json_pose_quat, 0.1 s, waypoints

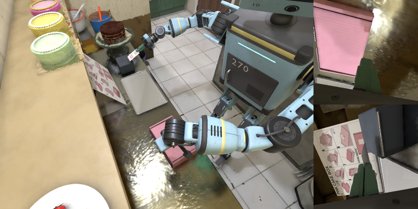R 318 -701 961, 91 -13 -40, -40 5 -92, 0. L 598 17 997, -1 -24 -97, 100 -8 1, 0. Base. Camera 773 259 1682, -31 -52 -79, -82 57 -6
{"right": {"position": [0.318, -0.701, 0.961], "rotation": [0.359, -0.551, 0.629, -0.414], "gripper": 0.000}, "left": {"position": [0.598, 0.017, 0.997], "rotation": [0.084, 0.730, 0.673, -0.086], "gripper": 0.000}, "base": [0.000, 0.000, 0.000]}

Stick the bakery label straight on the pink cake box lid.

{"right": {"position": [0.338, -0.651, 0.974], "rotation": [0.326, -0.579, 0.652, -0.365]}}
